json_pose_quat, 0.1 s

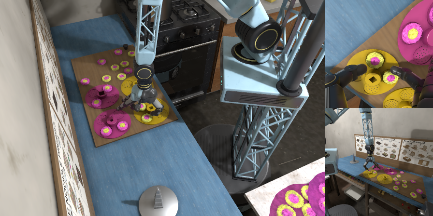R 500 166 52, 4 0 -100, 99 -15 4, 55, tips 0 -41 164, 30 123 158, 0 38 166, -30 121 160. Base. Camera 294 915 947, 11 -66 -75, -99 -15 -1
{"arm": {"position": [0.500, 0.166, 0.052], "rotation": [0.014, 0.759, 0.651, 0.015], "gripper": 0.055, "thumb": [0.000, -0.041, 0.164], "index": [0.030, 0.123, 0.158], "middle": [0.000, 0.038, 0.166], "ring": [-0.030, 0.121, 0.160]}, "base": [0.000, 0.000, 0.000]}

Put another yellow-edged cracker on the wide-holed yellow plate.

{"arm": {"position": [0.533, 0.136, 0.063], "rotation": [0.013, 0.767, 0.641, 0.012], "gripper": 0.056, "index": [0.030, 0.125, 0.157], "ring": [-0.030, 0.126, 0.156]}}
